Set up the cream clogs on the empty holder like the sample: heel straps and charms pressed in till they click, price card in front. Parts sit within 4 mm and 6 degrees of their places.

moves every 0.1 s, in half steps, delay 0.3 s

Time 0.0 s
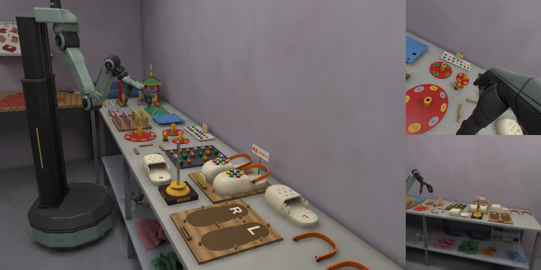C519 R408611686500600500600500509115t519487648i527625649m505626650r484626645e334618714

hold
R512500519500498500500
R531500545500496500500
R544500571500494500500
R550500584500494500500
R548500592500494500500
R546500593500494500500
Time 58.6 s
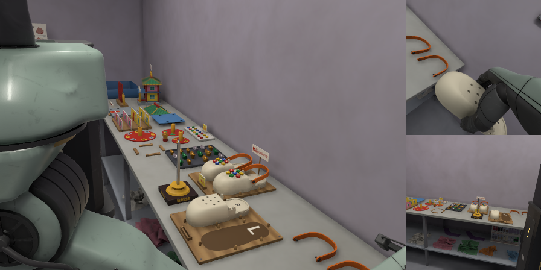C519 R618635366500600499580500560074t519509648i527603650m505602650r483601645e525625338

B500500526
R502500500 B500500534
R499500504 B500500541
B500500547
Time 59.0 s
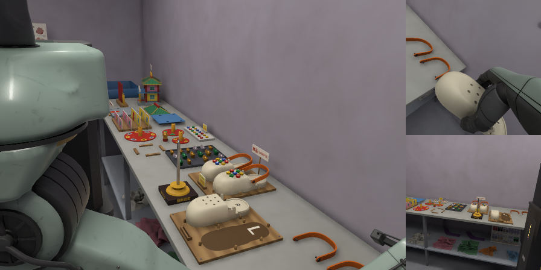C519 R617635375501600499577500564074t519509648i527603650m505602650r483601645e525625342

R498498502 B500500552
B500500557
B500500560
B500500563
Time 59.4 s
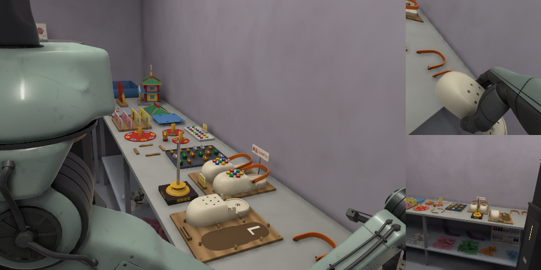C519 R611635400501600499567500574074t519509648i527603650m505602650r483601645e525625354

B500500564
B500500564
R500498500 B500500562
B500500560
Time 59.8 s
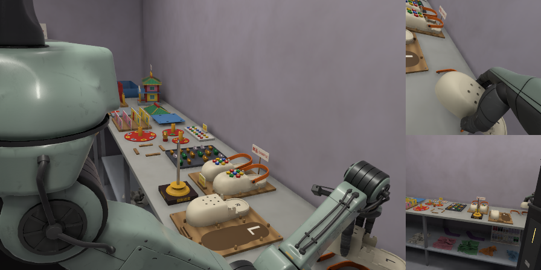C519 R597635432501600499551501586074t519509648i527603650m505602650r483601645e522625370

B500500556
B500500551
B500500545
B500500539
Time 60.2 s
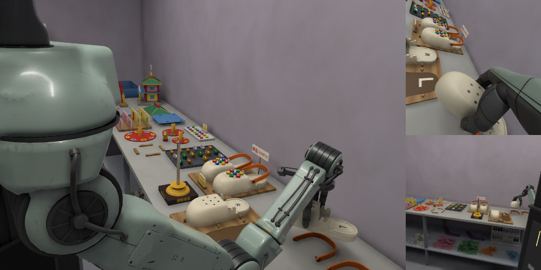C519 R578635460501600499535501594074t519509648i527603650m505602650r483601645e516625386

B500500532
R500500498 B500500524
B500500515
R503498496
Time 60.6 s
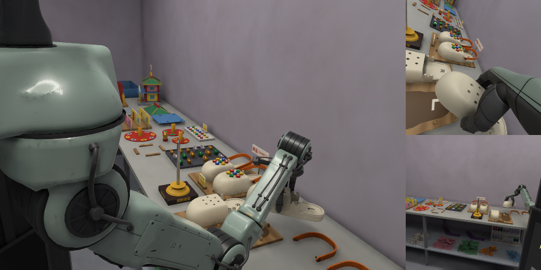C519 R563635477501600499523501597074t519509648i527603650m505602650r483601645e511625395

hold
hold
hold
hold
